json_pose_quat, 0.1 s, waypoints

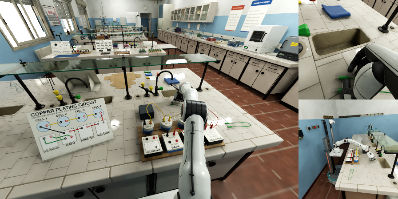R 870 -274 918, 16 33 -93, 68 -72 -14, 11, tips 24 44 155, 25 89 156, 9 61 105, -14 57 94, -30 56 85. Base. Camera 29 139 1599, 80 -15 -59, -18 -98 0
{"arm": {"position": [0.870, -0.274, 0.918], "rotation": [0.128, -0.917, -0.354, -0.135], "gripper": 0.011, "thumb": [0.024, 0.044, 0.155], "index": [0.025, 0.089, 0.156], "middle": [0.009, 0.061, 0.105], "ring": [-0.014, 0.057, 0.094], "little": [-0.030, 0.056, 0.085]}, "base": [0.000, 0.000, 0.000]}

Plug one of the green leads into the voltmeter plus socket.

{"arm": {"position": [0.874, -0.264, 0.901], "rotation": [0.128, -0.916, -0.356, -0.136], "thumb": [0.025, 0.044, 0.155], "middle": [0.009, 0.062, 0.105], "little": [-0.029, 0.056, 0.085]}}
